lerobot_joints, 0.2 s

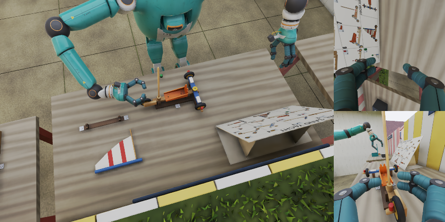R joints 75 94 -81 99 26 59 138, 498 -243 928, 26 96 0, 96 -26 0, 30, tips 0 -24 130, 12 23 130, -12 23 131. L joints 112 100 -71 112 -88 75 -141, 542 362 1004, 43 0 -90, -90 2 -43, 59, tips 0 39 145, 12 -38 147, -12 -38 146. Torso joints 390. Base. Camera 940 -260 1715, -38 10 -92, 26 97 0
{"right_j1.pos": 74.6, "right_j2.pos": 93.9, "right_j3.pos": -80.6, "right_j4.pos": 98.5, "right_j5.pos": 26.4, "right_j6.pos": 59.0, "right_j7.pos": 138.2, "right_grip.pos": 24, "right_thumb_x.pos": 0.0, "right_thumb_y.pos": -24.1, "right_thumb_z.pos": 130.0, "right_index_x.pos": 11.5, "right_index_y.pos": 23.2, "right_index_z.pos": 130.4, "right_middle_x.pos": -11.5, "right_middle_y.pos": 22.6, "right_middle_z.pos": 131.1, "left_j1.pos": 111.8, "left_j2.pos": 100.0, "left_j3.pos": -71.4, "left_j4.pos": 111.5, "left_j5.pos": -87.9, "left_j6.pos": 75.4, "left_j7.pos": -140.8, "left_grip.pos": 47, "left_thumb_x.pos": 0.0, "left_thumb_y.pos": 38.8, "left_thumb_z.pos": 145.2, "left_index_x.pos": 11.5, "left_index_y.pos": -37.8, "left_index_z.pos": 146.5, "left_middle_x.pos": -11.5, "left_middle_y.pos": -37.6, "left_middle_z.pos": 146.5, "t1.pos": 390.1, "forward.pos": 0.0, "left.pos": 0.0, "turn_left.pos": 0.0}

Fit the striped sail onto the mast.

{"right_j1.pos": 74.5, "right_j2.pos": 93.8, "right_j3.pos": -80.7, "right_j4.pos": 98.2, "right_j5.pos": 26.4, "right_j6.pos": 59.3, "right_j7.pos": 138.3, "right_grip.pos": 24, "right_thumb_x.pos": 0.0, "right_thumb_y.pos": -24.0, "right_thumb_z.pos": 130.0, "right_index_x.pos": 11.5, "right_index_y.pos": 23.3, "right_index_z.pos": 130.3, "right_middle_x.pos": -11.5, "right_middle_y.pos": 22.7, "right_middle_z.pos": 131.0, "left_j1.pos": 111.9, "left_j2.pos": 99.6, "left_j3.pos": -71.4, "left_j4.pos": 111.5, "left_j5.pos": -88.0, "left_j6.pos": 75.6, "left_j7.pos": -140.5, "left_grip.pos": 48, "left_thumb_x.pos": 0.0, "left_thumb_y.pos": 39.1, "left_thumb_z.pos": 145.3, "left_index_x.pos": 11.5, "left_index_y.pos": -38.5, "left_index_z.pos": 146.5, "left_middle_x.pos": -11.5, "left_middle_y.pos": -38.3, "left_middle_z.pos": 146.5, "t1.pos": 390.2, "forward.pos": 1.1, "left.pos": -2.2, "turn_left.pos": 0.0}
